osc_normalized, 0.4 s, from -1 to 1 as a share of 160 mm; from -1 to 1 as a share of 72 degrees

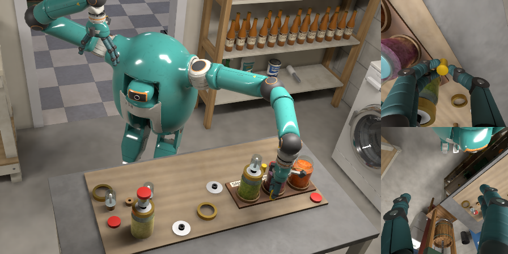R 282 -114 398, 0 0 -100, 0 100 0, 126, tips 0 -75 146, 12 74 147, -12 74 147. L 406 658 121, 0 0 -100, 100 10 0, 12, tips 0 14 146, 12 -16 147, -12 -15 147. Base. Camera 1560 622 1259, -75 -20 -63, -34 94 10

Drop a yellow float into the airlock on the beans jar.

[0.000, 0.000, 0.000, 0.000, 0.000, 0.000, -1.00, 0.000, 0.000, 0.000, 0.000, 0.000, 0.000, 0.000, 0.000, 0.000, -0.052, -0.105, 0.537, 0.001, -0.003, 0.017, 1.00, 0.000, 0.000, 0.000, 0.000, 0.000, 0.000, 0.000, -0.008, 0.002, 0.000, 0.000, 0.000]
